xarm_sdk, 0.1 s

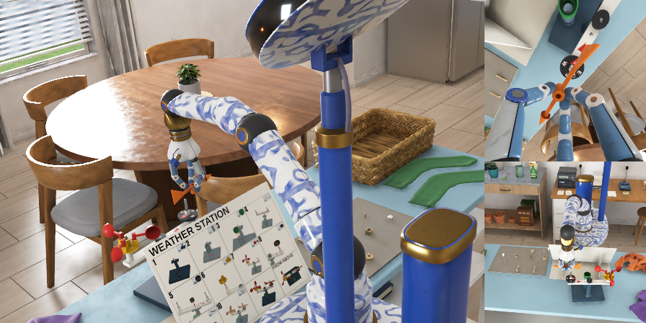R 649 -85 250, -3 -1 -100, 100 9 -3, 9, tips 0 -25 147, 4 2 146, -6 3 146. Base. Camera -594 828 1048, 67 -60 -43, -70 -71 -10
arm.set_servo_cartesian([649.1, -84.9, 250.4, -178.0, 0.6, 95.3])
arm.set_gripper_position(51)
arm.move_thumb(0.0, -25.4, 146.8)
arm.move_index(4.4, 2.2, 146.4)
arm.move_middle(-6.0, 2.6, 145.7)
base.move(0.0, 0.0, 0.0)

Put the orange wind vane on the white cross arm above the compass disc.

arm.set_servo_cartesian([656.6, -59.4, 250.1, -177.7, 0.2, 95.8])
arm.set_gripper_position(0)
arm.move_thumb(0.0, -12.6, 141.5)
arm.move_index(-3.8, -7.5, 140.0)
arm.move_middle(1.1, -6.2, 139.7)
